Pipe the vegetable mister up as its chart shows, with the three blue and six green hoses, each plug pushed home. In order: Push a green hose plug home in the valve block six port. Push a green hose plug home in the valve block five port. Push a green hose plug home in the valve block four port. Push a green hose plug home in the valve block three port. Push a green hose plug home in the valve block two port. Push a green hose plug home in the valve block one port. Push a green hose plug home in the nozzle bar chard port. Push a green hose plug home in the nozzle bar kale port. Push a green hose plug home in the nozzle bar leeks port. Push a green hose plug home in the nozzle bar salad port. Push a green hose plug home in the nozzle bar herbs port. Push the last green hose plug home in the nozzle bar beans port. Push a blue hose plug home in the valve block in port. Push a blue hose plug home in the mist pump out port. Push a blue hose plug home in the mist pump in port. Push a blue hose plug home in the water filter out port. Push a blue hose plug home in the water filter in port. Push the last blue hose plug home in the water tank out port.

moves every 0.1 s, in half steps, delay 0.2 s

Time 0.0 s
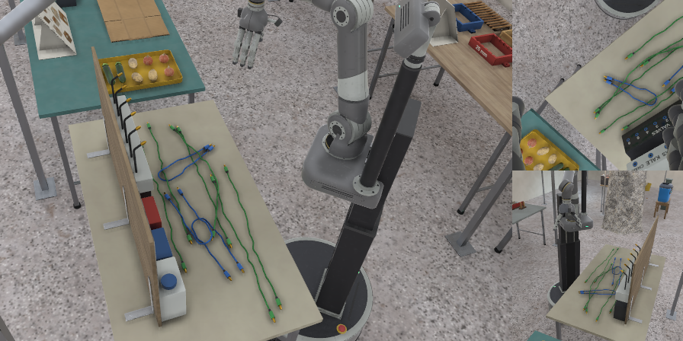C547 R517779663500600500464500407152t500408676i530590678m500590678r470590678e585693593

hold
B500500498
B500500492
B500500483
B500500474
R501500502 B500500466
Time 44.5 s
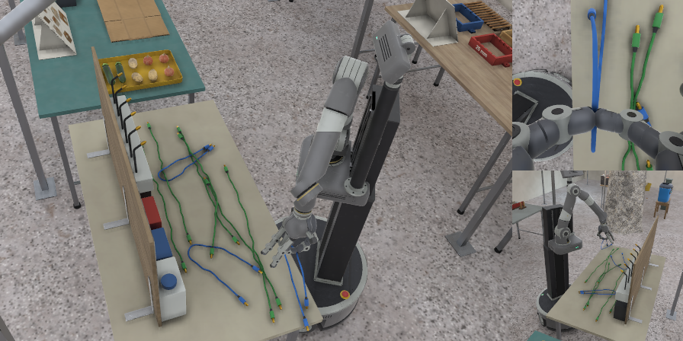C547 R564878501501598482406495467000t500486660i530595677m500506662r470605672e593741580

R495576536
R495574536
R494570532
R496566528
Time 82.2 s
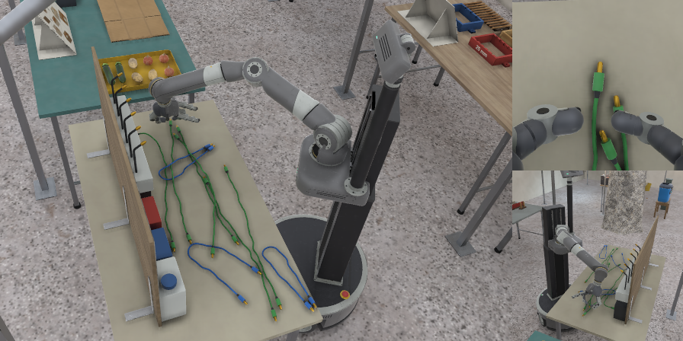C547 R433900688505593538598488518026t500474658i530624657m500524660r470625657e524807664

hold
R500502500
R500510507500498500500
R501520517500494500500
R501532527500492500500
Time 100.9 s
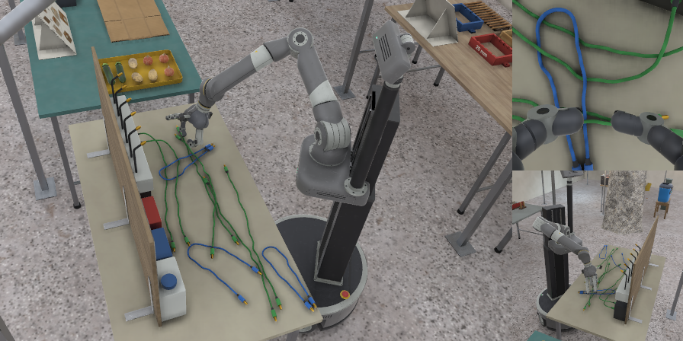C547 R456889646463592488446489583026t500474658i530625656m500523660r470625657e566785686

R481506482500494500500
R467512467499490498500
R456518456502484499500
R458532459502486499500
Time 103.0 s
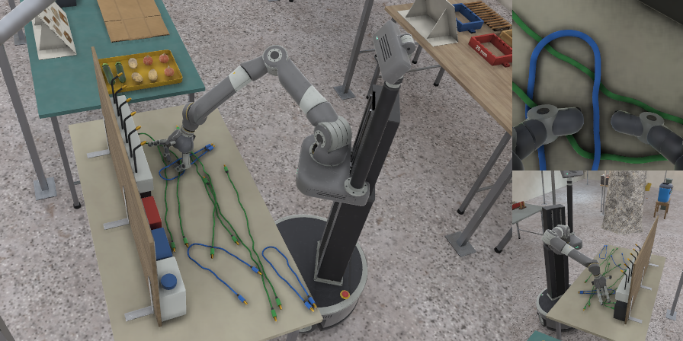C547 R441913631465592481432489573026t500474658i530628654m500523660r470625657e544806683

Rm500496501
Rt500499501m500495501
R498512504m500495500
Rm500494500
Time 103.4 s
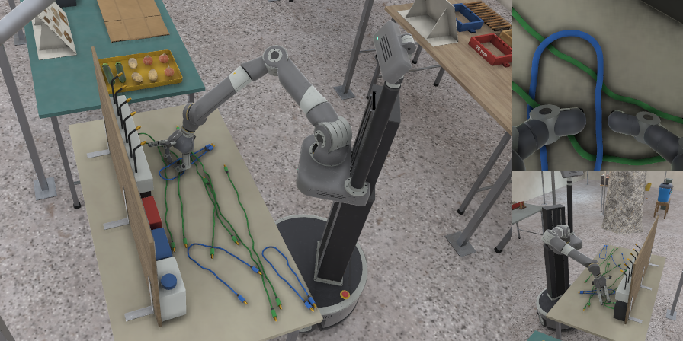C547 R442913631466592481432489572020t500477657i530629653m500520660r470625657e544806683

Rm500494500
Rm500495500
Rm500494500
Rm500494500
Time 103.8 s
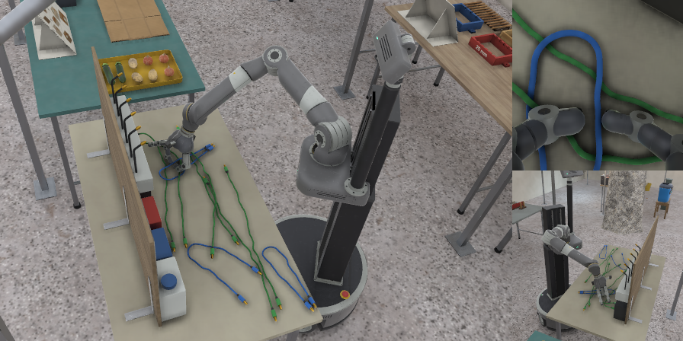C547 R441914631466592481432489572015t500475657i530628653m500514660r470625657e544806683

Rm500494500
Rm500494500
Rt500505500i500496504m500496498r500499501
Rt500511497i500493507m500488492r500494505
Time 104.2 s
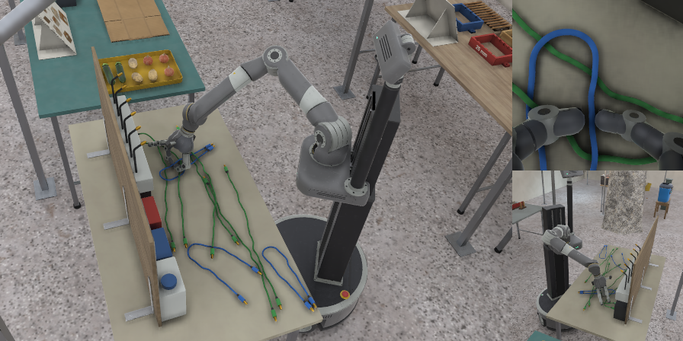C547 R441914631466592481432489572008t500475657i530628653m500507661r470625657e544806683

Rt500507501i500496504m500499500r500500501
Rt500508498i500495505m500490494r500498502
Rt500514493i500492507m500479485r500494505
Rt500520488i500490509m500470475
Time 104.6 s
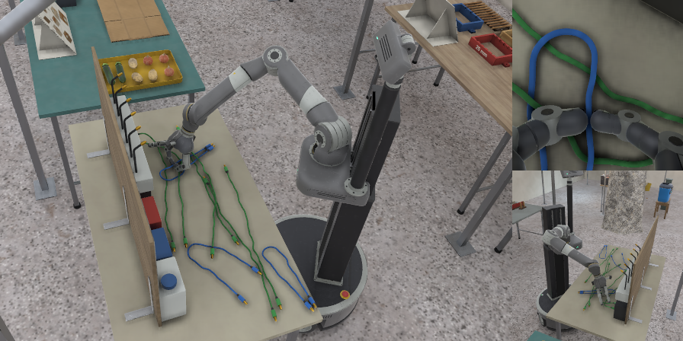C547 R441914631465592481432489572002t500478657i530628654m500503660r470623659e544806683

Rt500520489i500491508m500473477r500492506
Rm500475480r500492506
R501508504t500518491i500491507r500492506
R501494504i500491507r500492505
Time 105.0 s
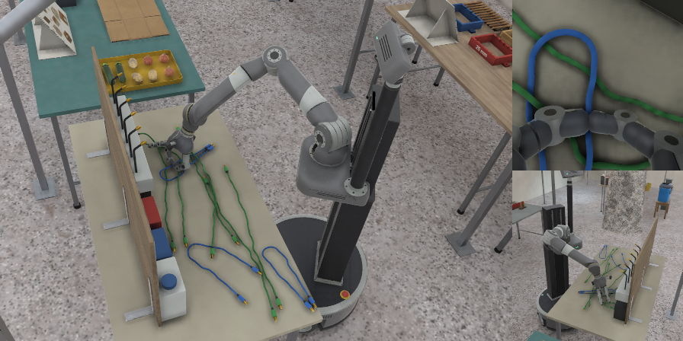C547 R441914631465592482432489572000t500481656i530625657m500499658r470617663e544806683

R502478503i500493506r500492505
R503472500t500518490i500492506m500475479r500492505
R500474497i500492506r500492505
R499486498i500492506r500492505
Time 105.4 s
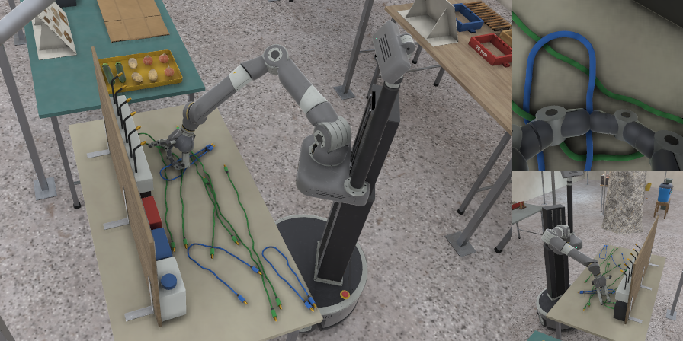C547 R441912632465592482432488573000t500482656i530621660m500500659r470609669e545804683

Ri500492505r500492504
Ri500492505r500494503
Ri500492505
Ri500492505r500496502
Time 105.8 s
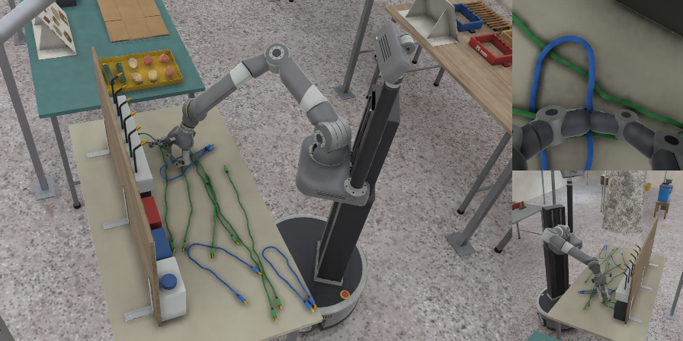C547 R441908631466592482432489573000t500482656i530611667m500500659r470600674e546802683

Ri500492505
R503492500i500493503
R504480502
R511462504500502503500i500497501
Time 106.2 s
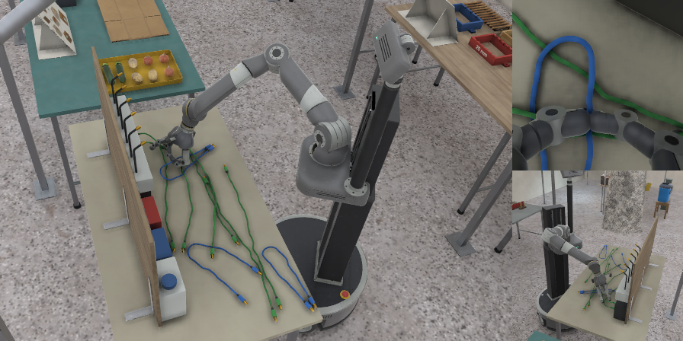C547 R441908631466592481432490573000t500482656i530601674m500500659r470596676e546803683

R516442508i500498501
R522430509500502503500i500498501
R522424509498504504500
R523422507
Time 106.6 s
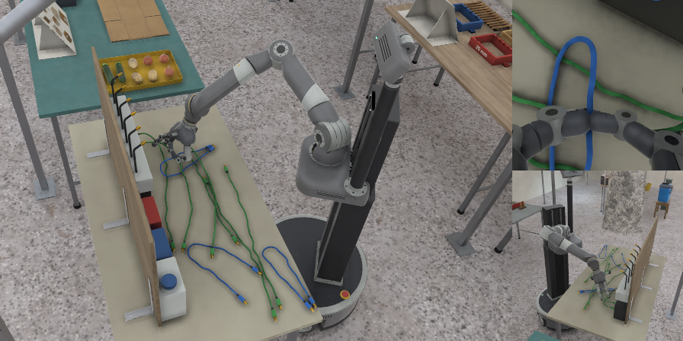C547 R444900632464592482433489574000t500482656i530596676m500500659r470595676e550797684

R523420507498504501500
R525422506499504498500
R525422506499504498500
R526422508499504498500
